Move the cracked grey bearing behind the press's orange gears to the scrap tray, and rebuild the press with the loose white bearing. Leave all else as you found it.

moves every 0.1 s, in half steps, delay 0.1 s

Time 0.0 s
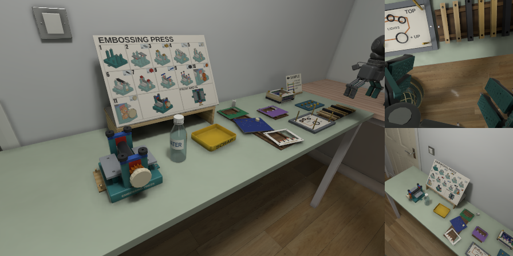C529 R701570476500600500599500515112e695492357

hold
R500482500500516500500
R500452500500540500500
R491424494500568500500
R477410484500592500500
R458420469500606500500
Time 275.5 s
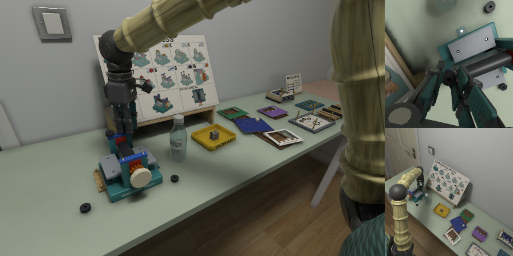C529 R449573389500600500484500401021e550470341

hold
R498498498500496500510
R498498498500488500500e500500500
R500498498500450500500
R502500500502412500500
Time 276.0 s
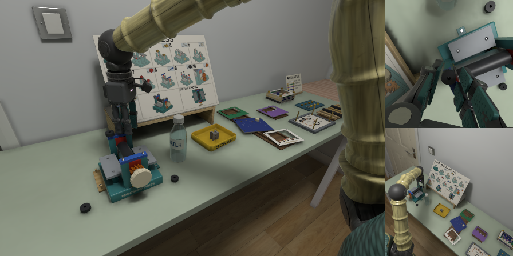C529 R448572389500600500500500400031e551470344

R503500504500396500500e534500587
R500500502500390500500
R500498500500390500500e531512596
R500498498500392500500
R500500500500392500500e527524593
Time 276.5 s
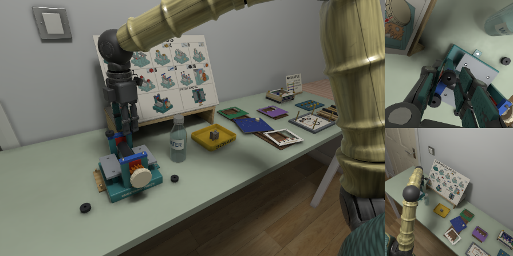C529 R449572389500600500585500447031e559472367

R500500500500392500500
R500500500500392500500e520532588
R500498498500392500500
R500500500500392500500
R500502500500394500500e509542576
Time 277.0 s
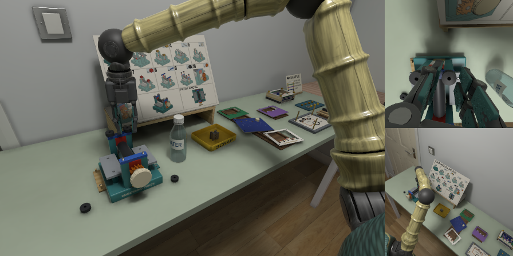C529 R449572389500600500589500546031e564480390

R500500498500392498500
R500500500500392498500e504546568
R500500498500392500500
R502500500498400500481
R500500500500442500500
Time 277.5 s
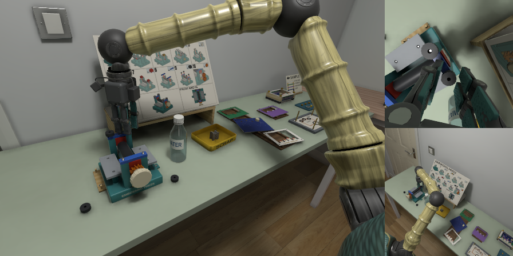C529 R449572389500600500509500600028e566492407

R500502498500492500500e499508506
R498502498500548500500e499486482
R498502498500590500500
R500502498500610500500e497454440
R500502500500618500500
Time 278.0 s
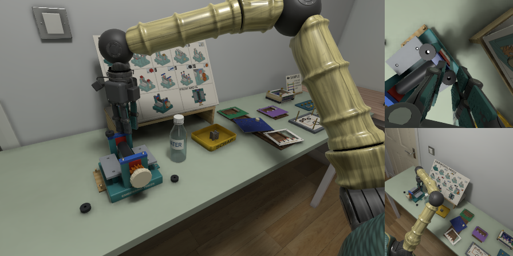C529 R449572389500600500554500584021e565487401

R500502500500620500500e491454424
R498502500500620500500
R498502500500618498500e483458416
R498502500502614498500
R500502500502590498500e483474428
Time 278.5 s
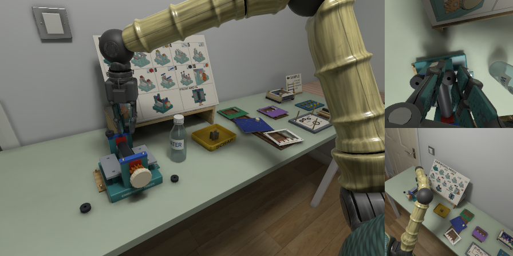C529 R449572389500600499600500490021e562475379

R500502500502566500500
R500502500502554500500
R500502500502550498500e486488458
R500502500500550498500
R500502500500552500500
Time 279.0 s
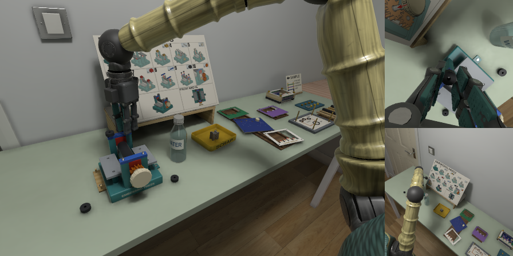C529 R449572389500600499581500441021e559472367

R500502500502552500500
R500502500502550500500e484494458
R500500500500492500500
hold
hold
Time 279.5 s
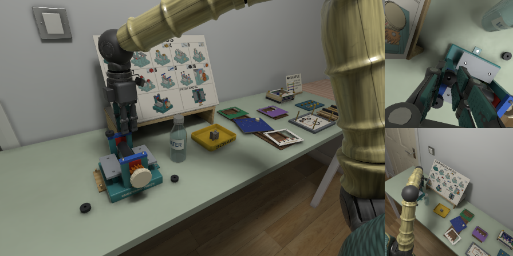C529 R449572389500600500570500428021e558471363

hold
hold
R500500500500498500510
hold
hold
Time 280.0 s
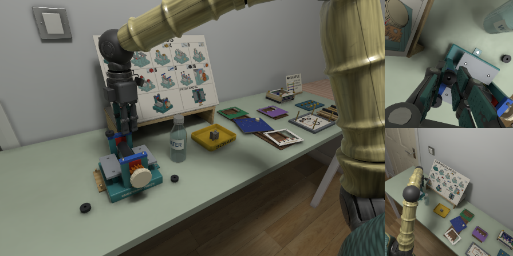C529 R449572389500600500570500429032e558471363

hold
R500494498500496500500
R500474498500486500500
R499454494500472500507
R491458471500444500500
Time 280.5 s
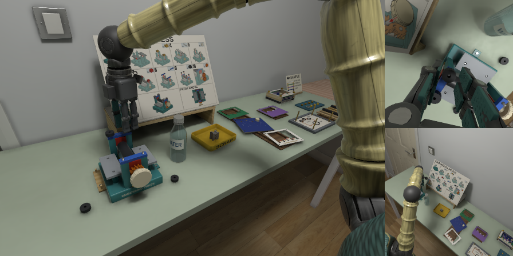C529 R449567389500600500578500437035e560470364

R484474444502418500500e506508533
R477490425502406500500e496514537
R473496415500404500500e486520535
R472500410498402500500e477524532
R472500410498402500500e473524529
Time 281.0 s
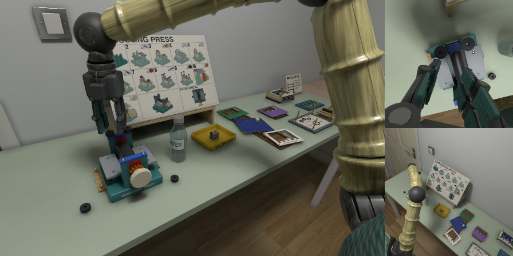C529 R442564369500600500598500518038e558474373

R472500410500402500500e466526526
R472502410500404500500e461528523
R472510413498404500500e457532522
R476518421498402500500e455536522
R481530436500402500500e456542528
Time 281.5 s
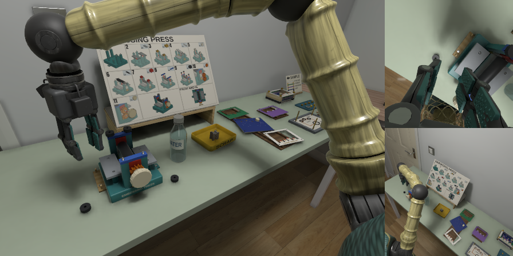C529 R435566345500600500544500590038e548482379

R486542454500402500500e458546536
R491556473498406500500e463550545
R496570489498412500500e468552548
R499584496498418500500e468556548
R500590498500430500500e469554544
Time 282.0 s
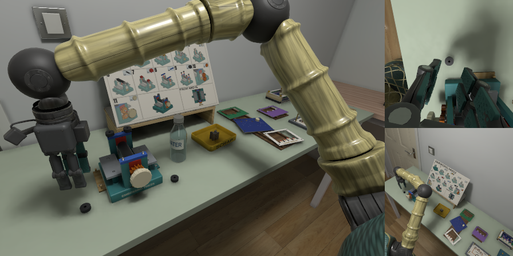C529 R433582338500600500461500592038e537496390

R500586500500458500500
R500570500
R502540500
hold
hold
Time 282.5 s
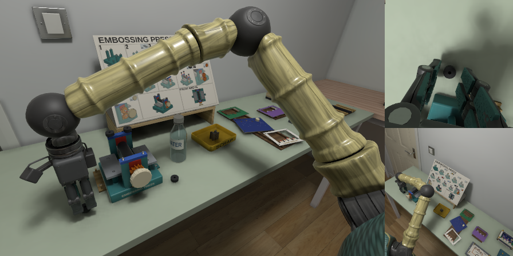C529 R433598338500600500444500583038e533502393

hold
R498516500500500500496
R498530500
R498532500
R500522500
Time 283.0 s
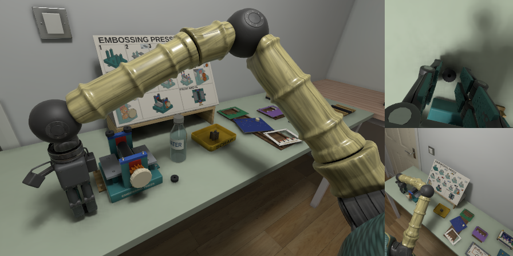C529 R432603338500600500444500583034e531504393

R500510500
hold
hold
R500500500500502500478
Re499506506
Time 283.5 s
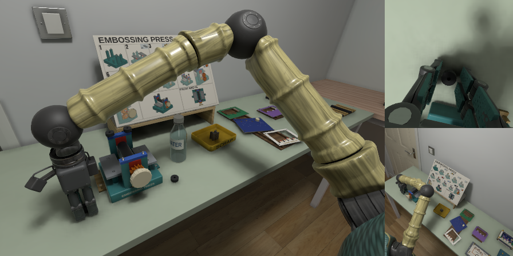C529 R432604339500600500445500583033e531504393

R500498498500500500500
hold
hold
R502500500
hold
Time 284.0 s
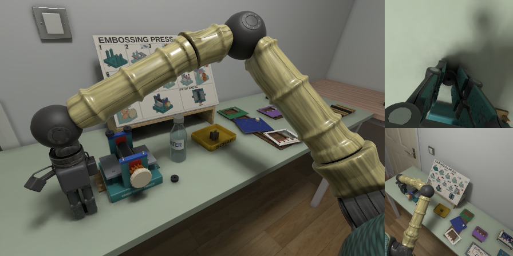C529 R433604338500600500445500583021e531505394

R500500500
hold
R500484500500490500500
R500458500500472500500
R500434500500446500500
R500420498500420500500e513510526
